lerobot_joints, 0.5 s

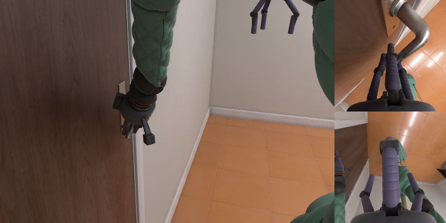R joints -9 21 2 88 -21 74 16, 536 -185 1225, 0 0 -100, 0 -100 0, 102. L joints 4 18 52 73 -103 14 114, 662 199 959, 61 0 -79, 36 -89 27, 24. Torso joints 300. Camera -40 465 1338, 80 -45 -40, -49 -87 1
{"right_j1.pos": -9.5, "right_j2.pos": 21.1, "right_j3.pos": 1.6, "right_j4.pos": 88.0, "right_j5.pos": -20.6, "right_j6.pos": 73.8, "right_j7.pos": 16.1, "right_grip.pos": 100, "left_j1.pos": 4.0, "left_j2.pos": 17.9, "left_j3.pos": 51.9, "left_j4.pos": 73.2, "left_j5.pos": -102.9, "left_j6.pos": 13.8, "left_j7.pos": 114.1, "left_grip.pos": 24, "t1.pos": 299.8}

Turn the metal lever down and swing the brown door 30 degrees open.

{"right_j1.pos": -9.4, "right_j2.pos": 20.9, "right_j3.pos": 1.6, "right_j4.pos": 88.2, "right_j5.pos": -20.6, "right_j6.pos": 73.8, "right_j7.pos": 16.0, "right_grip.pos": 100, "left_j1.pos": -0.4, "left_j2.pos": 9.1, "left_j3.pos": 58.5, "left_j4.pos": 81.3, "left_j5.pos": -107.8, "left_j6.pos": 14.1, "left_j7.pos": 118.3, "left_grip.pos": 0, "t1.pos": 299.6}
